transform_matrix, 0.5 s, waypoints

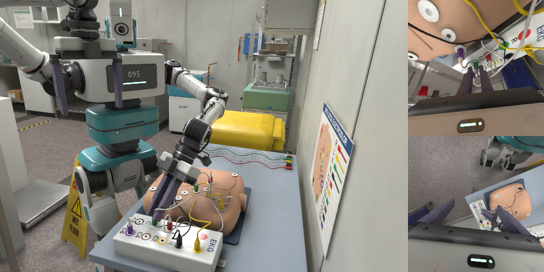R 370 -239 373, 0 0 -100, 0 100 0, 128. L 522 -161 87, 0 -57 -82, 100 1 0, 19. Base. Camera 1048 -482 538, -68 65 -34, 68 73 3
right matrix: -1.000 0.001 0.000 0.370 0.001 1.000 0.000 -0.239 0.000 0.000 -1.000 0.373; gripper: 0.128
left matrix: -0.005 1.000 0.004 0.522 0.819 0.006 -0.573 -0.161 -0.573 0.000 -0.819 0.087; gripper: 0.019
base: 0.000 0.000 0.000

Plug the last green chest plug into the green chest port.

right matrix: -1.000 0.001 0.001 0.370 0.001 1.000 0.000 -0.240 -0.001 0.000 -1.000 0.373
left matrix: -0.004 1.000 0.004 0.522 0.820 0.006 -0.572 -0.167 -0.572 0.001 -0.820 0.099; gripper: 0.009
